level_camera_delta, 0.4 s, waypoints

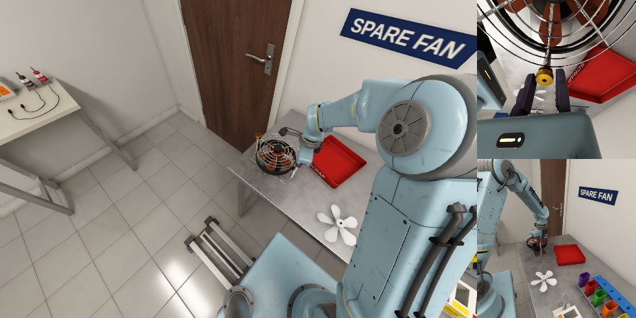R 234 529 368, 0 100 0, 34 0 94, 32. Camera 660, 0 83 56, 100 0 0

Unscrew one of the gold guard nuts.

R495500496500471500468
